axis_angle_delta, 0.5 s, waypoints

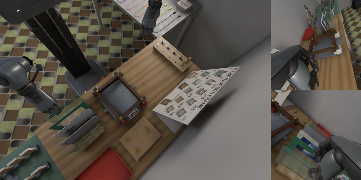R 473 -226 177, 0 0 -100, 100 1 0, 26, tips 16 25 123, 25 68 125, 6 68 124, -13 40 67. L 478 347 246, -1 0 -100, -51 86 0, 0, tips 15 -42 106, 24 -51 108, 6 -44 69, -13 -41 62. Base. Camera 817 -63 805, -22 26 -94, 68 74 4

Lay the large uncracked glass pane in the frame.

right position: 0.5 0.0 -2.5; rotation: 0.61 -0.76 0.24 0.5; gripper: 1.6; thumb: 0.0 0.5 0.0; index: -0.1 -0.6 -0.1; middle: 0.0 -0.6 0.0; ring: 0.0 0.0 0.0
left position: 0.0 0.0 0.0; thumb: 0.2 0.0 0.0; index: 0.0 0.1 0.0; middle: 0.0 0.0 0.0
